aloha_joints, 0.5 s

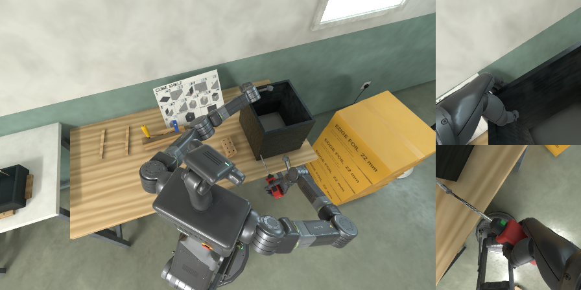R joints 53 54 -79 99 89 -71 86, 329 -178 831, -58 65 -50, 37 -34 -87, 0, tips 17 38 120, 24 56 124, 4 44 120, -12 48 120, -24 70 108. L joints 75 -1 -52 35 7 -70 76, 749 125 1024, 28 -2 -96, -75 -63 -21, 47, tips 15 -16 124, 21 -78 126, 4 -78 125, -13 -79 121, -27 -80 109. Torso joints 357. Base. Camera -169 -157 2033, 45 25 -86, 46 -89 -2
[1.308, -0.013, -0.911, 0.615, 0.120, -1.225, 1.330, 0.49, 0.015, -0.016, 0.124, 0.021, -0.078, 0.126, 0.004, -0.078, 0.125, -0.013, -0.079, 0.121, -0.027, -0.080, 0.109, 0.917, 0.940, -1.386, 1.731, 1.549, -1.242, 1.498, 0.00, 0.017, 0.038, 0.120, 0.024, 0.056, 0.124, 0.004, 0.044, 0.120, -0.012, 0.048, 0.120, -0.024, 0.070, 0.108, 0.357, 0.000, 0.000, 0.000]

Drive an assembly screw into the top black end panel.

[1.308, -0.012, -0.911, 0.616, 0.120, -1.225, 1.331, 0.49, 0.015, -0.016, 0.125, 0.021, -0.078, 0.126, 0.004, -0.078, 0.125, -0.013, -0.079, 0.121, -0.027, -0.081, 0.109, 0.918, 0.941, -1.386, 1.735, 1.545, -1.242, 1.501, 0.00, 0.020, 0.069, 0.105, 0.019, 0.034, 0.114, 0.004, 0.043, 0.119, -0.011, 0.045, 0.119, -0.028, 0.070, 0.109, 0.357, 0.000, 0.000, 0.000]
